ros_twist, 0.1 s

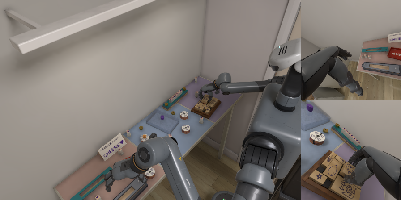R 468 -405 75, 0 -1 -100, 100 -8 0, 34, tips 16 19 124, 26 70 124, 6 70 124, -13 42 57. L 439 456 362, 0 0 -100, -87 -50 0, 96, tips 17 13 122, 29 -106 123, 6 -107 125, -18 -107 121. Base. Camera 108 711 1077, 45 -60 -66, -84 -54 -8

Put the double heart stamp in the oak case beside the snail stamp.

right_twist: {linear: {x: -0.006, y: 0.000, z: -0.038}, angular: {x: 0.00, y: 0.00, z: 0.00}}
right_gripper: {position: 0.020}
right_thumb: {thumb_x: 0.000, thumb_y: 0.000, thumb_z: 0.000}
right_index: {index_x: 0.000, index_y: 0.000, index_z: 0.000}
right_middle: {middle_x: 0.000, middle_y: 0.000, middle_z: 0.000}
right_ring: {ring_x: 0.000, ring_y: 0.000, ring_z: 0.000}
left_twist: {linear: {x: 0.000, y: 0.000, z: 0.000}, angular: {x: 0.00, y: 0.00, z: 0.00}}
left_gripper: {position: 0.096}
left_thumb: {thumb_x: 0.000, thumb_y: 0.000, thumb_z: 0.000}
left_index: {index_x: 0.000, index_y: 0.000, index_z: 0.000}
left_middle: {middle_x: 0.000, middle_y: 0.000, middle_z: 0.000}
left_ring: {ring_x: 0.000, ring_y: 0.000, ring_z: 0.000}
cmd_vel: {linear: {x: 0.000, y: 0.000}, angular: {z: 0.00}}
